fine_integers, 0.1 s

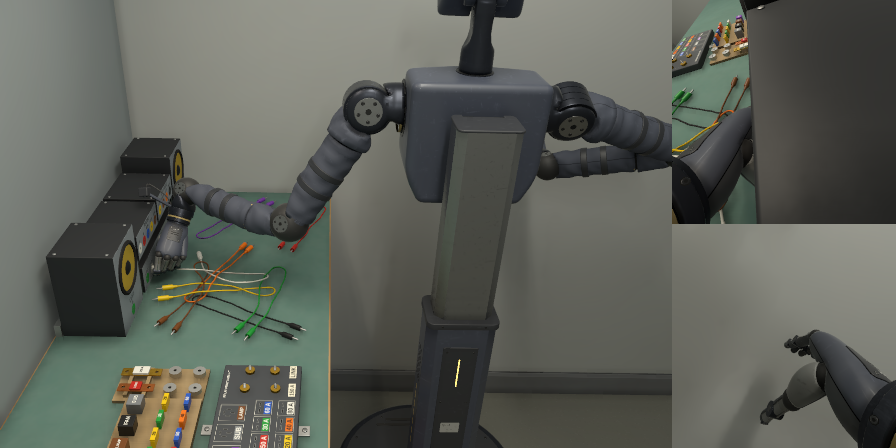R 449 -256 202, 71 0 -71, 71 0 71, 96, tips 15 -12 123, 21 106 124, 4 106 125, -13 107 122, -28 104 102. L 100 744 13, 4 39 -92, 99 11 9, 0, tips 13 -37 105, 19 -57 108, 7 -45 63, -10 -43 56, -22 -42 51. Base. Camera -1297 323 929, 88 -3 -48, -2 -100 2
44871,-25627,20202,17601,17603,7344,9600,1496,-1208,12305,2111,10572,12421,396,10638,12530,-1254,10676,12160,-2814,10440,10220,10006,74401,1338,-19004,-21530,-4758,0,1341,-3660,10481,1854,-5674,10754,658,-4491,6264,-1003,-4311,5569,-2183,-4174,5086,0,0,0

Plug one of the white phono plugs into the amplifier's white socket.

44855,-25348,20282,17582,17606,7315,9600,1492,-1201,12307,2112,10562,12425,393,10631,12533,-1256,10666,12164,-2815,10434,10224,10068,74173,1274,-19014,-21549,-4732,0,1397,-3556,10484,1858,-5676,10749,659,-4442,6302,-996,-4273,5565,-2137,-4151,5104,5,1,3
